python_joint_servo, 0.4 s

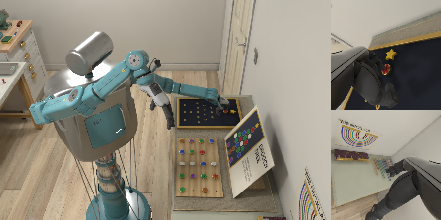R joints 122 -16 -54 38 55 -106 46, 505 57 620, 0 0 -100, 100 0 0, 96, tips 15 -12 123, 21 106 124, 4 106 125. L joints -15 42 37 73 11 -67 65, 202 749 44, 0 0 -100, 9 -100 0, 25, tips 16 -20 106, 16 -77 111, 6 -44 74. Torso joints 457. Base. Camera 1201 -436 1386, -61 45 -65, 61 79 -3
right.servo_j([2.128, -0.271, -0.945, 0.655, 0.955, -1.853, 0.798])
right.gripper.move(0.096)
right.move_thumb(0.015, -0.012, 0.123)
right.move_index(0.021, 0.106, 0.124)
right.move_middle(0.004, 0.106, 0.125)
left.servo_j([-0.265, 0.734, 0.645, 1.278, 0.186, -1.178, 1.126])
left.gripper.move(0.025)
left.move_thumb(0.016, -0.020, 0.106)
left.move_index(0.016, -0.077, 0.111)
left.move_middle(0.006, -0.044, 0.074)
torso.move(0.457)
base.move(0.000, 0.000, 0.000)

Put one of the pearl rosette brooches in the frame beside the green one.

right.servo_j([2.132, -0.272, -0.944, 0.650, 0.956, -1.852, 0.796])
left.servo_j([-0.440, 0.633, 0.624, 1.669, 0.218, -1.220, 1.052])
left.gripper.move(0.024)
left.move_index(0.017, -0.074, 0.108)
torso.move(0.456)
